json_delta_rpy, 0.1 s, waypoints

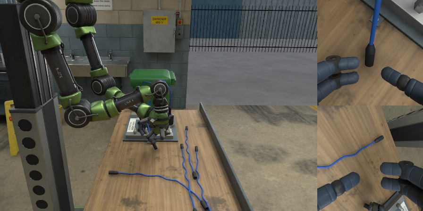R 435 -145 224, -50 5 -87, -81 34 48, 26, tips 0 -22 130, 12 21 130, -12 21 131. L 478 107 61, -21 32 -92, 84 55 0, 28, tips 0 23 129, 12 -22 130, -12 -22 131. Base. Camera 492 -1095 750, 0 93 -36, 100 1 1

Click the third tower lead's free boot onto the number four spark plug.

{"right": {"position": {"x": -0.2, "y": 0.8, "z": 0.3}, "rotation": {"roll": -0.1, "pitch": 0.0, "yaw": 0.0}, "grip": 0.20, "thumb": {"thumb_x": 0.0, "thumb_y": 0.6, "thumb_z": -0.6}, "index": {"index_x": 0.0, "index_y": -0.1, "index_z": 0.1}, "middle": {"middle_x": 0.0, "middle_y": 0.1, "middle_z": 0.4}}, "left": {"position": {"x": -4.0, "y": 6.9, "z": -10.5}, "rotation": {"roll": -3.3, "pitch": -2.3, "yaw": 0.4}, "grip": 0.23, "thumb": {"thumb_x": 0.0, "thumb_y": 0.7, "thumb_z": -0.1}, "index": {"index_x": 0.0, "index_y": -0.9, "index_z": -0.1}, "middle": {"middle_x": 0.0, "middle_y": -0.8, "middle_z": 0.0}}, "base": {"forward": 0.0, "left": 0.1, "turn_left": 0.0}}
